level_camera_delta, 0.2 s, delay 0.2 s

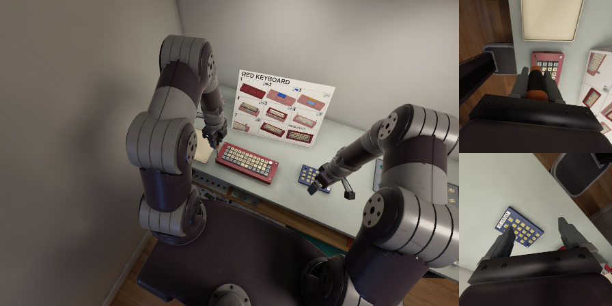R 362 780 296, -1 100 -1, -89 -1 -45, 88. L -56 724 465, -1 100 0, 56 0 83, 30. Base. Head 24 60. Camera 1754, 0 87 50, 100 0 0

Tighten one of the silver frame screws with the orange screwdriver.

R499500500 L499502501500604499470 B500500500
